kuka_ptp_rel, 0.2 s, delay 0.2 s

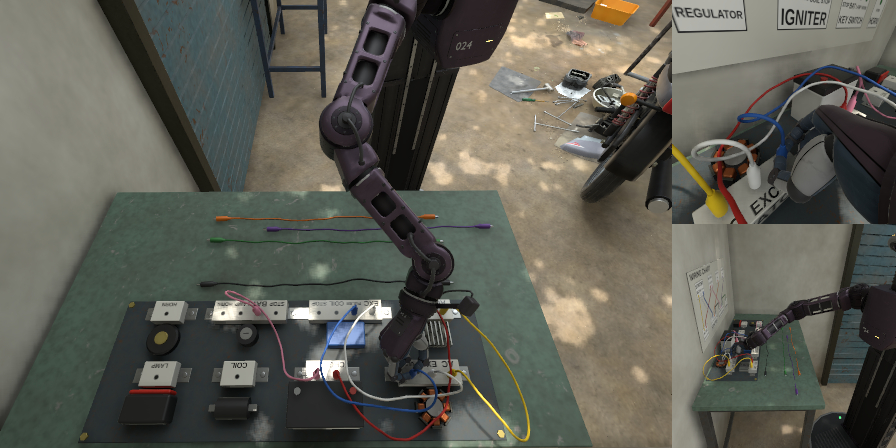R joints 60 43 -82 66 19 -57 142, 653 -355 36, 60 11 -80, 21 -98 2, 1, tips 16 30 90, 15 49 92, 5 38 53, -8 36 47, -18 35 43. Torso joints 696. Base. Camera 704 -507 636, -54 17 -83, 31 95 0

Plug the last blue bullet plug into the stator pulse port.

PTP_REL {A1 0.15, A2 0.92, A3 0.26, A4 1.77, A5 0.29, A6 -1.06, A7 -0.28}
GRIP(9.4)
SET_thumb({thumb_x -0.4, thumb_y -4.5, thumb_z 0.0})
SET_index({index_x -0.1, index_y 5.1, index_z -0.5})
SET_middle({middle_x 0.0, middle_y -0.5, middle_z 2.0})
SET_ring({ring_x 0.0, ring_y -0.5, ring_z 1.7})
SET_little({little_x -0.2, little_y -0.2, little_z 1.2})
